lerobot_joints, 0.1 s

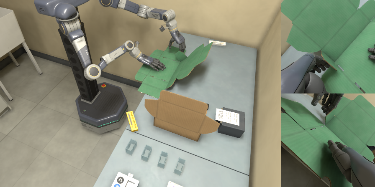R joints 26 43 -88 95 -1 -70 64, 521 -4 845, 23 3 -97, 96 13 23, 30, tips 55 104 75, 27 143 97, 5 154 101, -18 145 97, -39 120 89. L joints 26 68 -62 66 51 -74 13, 643 147 946, -10 3 -100, -95 30 10, 70, tips 15 -5 124, 21 -89 126, 4 -89 125, -12 -90 122, -27 -92 108. Torso joints 576. Base. Camera 880 -1022 1783, -26 61 -74, 92 40 0
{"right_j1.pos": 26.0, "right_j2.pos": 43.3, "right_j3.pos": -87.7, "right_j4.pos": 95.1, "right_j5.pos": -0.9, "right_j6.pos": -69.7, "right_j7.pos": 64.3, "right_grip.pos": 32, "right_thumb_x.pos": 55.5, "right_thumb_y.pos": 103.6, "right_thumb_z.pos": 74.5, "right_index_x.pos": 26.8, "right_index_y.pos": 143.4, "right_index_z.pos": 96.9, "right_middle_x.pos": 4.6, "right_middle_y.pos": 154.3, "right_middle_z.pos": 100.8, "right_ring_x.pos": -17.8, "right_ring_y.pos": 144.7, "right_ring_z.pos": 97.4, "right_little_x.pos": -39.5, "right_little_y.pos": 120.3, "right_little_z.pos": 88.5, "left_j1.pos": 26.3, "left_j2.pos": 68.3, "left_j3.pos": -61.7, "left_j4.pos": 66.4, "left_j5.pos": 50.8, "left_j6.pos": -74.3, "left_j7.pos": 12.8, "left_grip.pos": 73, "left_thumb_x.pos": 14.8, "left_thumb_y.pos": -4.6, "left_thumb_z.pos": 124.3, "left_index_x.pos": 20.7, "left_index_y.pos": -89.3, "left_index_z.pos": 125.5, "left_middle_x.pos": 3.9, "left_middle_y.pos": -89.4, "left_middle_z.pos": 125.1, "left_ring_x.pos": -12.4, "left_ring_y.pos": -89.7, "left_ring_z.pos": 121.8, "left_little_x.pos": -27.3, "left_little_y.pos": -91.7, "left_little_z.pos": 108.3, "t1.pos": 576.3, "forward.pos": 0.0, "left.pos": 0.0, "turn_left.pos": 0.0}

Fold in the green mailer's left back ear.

{"right_j1.pos": 24.9, "right_j2.pos": 44.8, "right_j3.pos": -87.2, "right_j4.pos": 93.1, "right_j5.pos": 4.4, "right_j6.pos": -70.2, "right_j7.pos": 63.3, "right_grip.pos": 16, "right_thumb_x.pos": 55.5, "right_thumb_y.pos": 103.5, "right_thumb_z.pos": 74.5, "right_index_x.pos": 26.5, "right_index_y.pos": 140.5, "right_index_z.pos": 100.2, "right_middle_x.pos": 6.7, "right_middle_y.pos": 133.4, "right_middle_z.pos": 119.6, "right_ring_x.pos": -17.4, "right_ring_y.pos": 142.3, "right_ring_z.pos": 100.5, "right_little_x.pos": -39.4, "right_little_y.pos": 122.3, "right_little_z.pos": 85.5, "left_j1.pos": 24.9, "left_j2.pos": 67.6, "left_j3.pos": -64.0, "left_j4.pos": 69.8, "left_j5.pos": 47.7, "left_j6.pos": -72.9, "left_j7.pos": 20.5, "left_grip.pos": 72, "left_thumb_x.pos": 14.8, "left_thumb_y.pos": -4.2, "left_thumb_z.pos": 124.3, "left_index_x.pos": 20.8, "left_index_y.pos": -88.9, "left_index_z.pos": 125.1, "left_middle_x.pos": 3.9, "left_middle_y.pos": -89.2, "left_middle_z.pos": 125.0, "left_ring_x.pos": -12.5, "left_ring_y.pos": -89.5, "left_ring_z.pos": 121.8, "left_little_x.pos": -27.2, "left_little_y.pos": -91.7, "left_little_z.pos": 108.3, "t1.pos": 575.2, "forward.pos": 0.0, "left.pos": 0.0, "turn_left.pos": 0.0}
